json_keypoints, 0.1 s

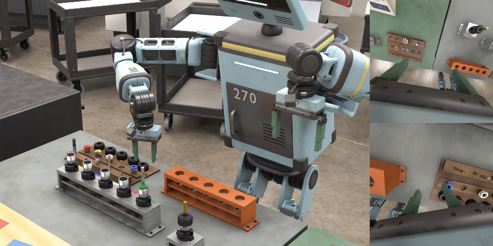R 355 -282 96, -1 0 -100, 45 -89 -1, 53. L 457 357 402, 0 0 -100, 0 -100 0, 110. Base. Camera 1644 998 1021, -70 -59 -40, -65 76 0
{"right": {"points": [356.2, -282.3, 216.5, 338.8, -249.5, 96.6, 371.9, -314.5, 96.3]}, "left": {"points": [457.0, 356.8, 521.9, 457.0, 291.7, 402.0, 456.9, 421.7, 401.8]}, "base": [0.0, 0.0, 0.000]}

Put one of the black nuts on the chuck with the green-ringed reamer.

{"right": {"points": [325.8, -319.3, 197.5, 305.6, -288.2, 77.7, 344.2, -350.1, 77.3]}, "left": {"points": [457.1, 356.7, 521.3, 457.1, 291.6, 401.4, 456.9, 421.6, 401.3]}, "base": [-0.2, -0.1, 0.000]}
